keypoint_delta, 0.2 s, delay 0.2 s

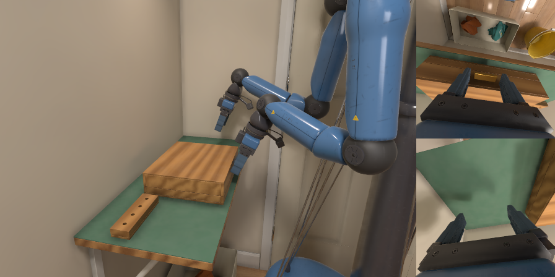R 58 318 1150, -33 94 8, -24 0 -97, 94. L 100 367 820, -38 92 9, -24 0 -97, 66. Base. Camera 430, 0 31 95, 100 -1 0

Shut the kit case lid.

R500500500 L506461498494501473507501527 B500500500
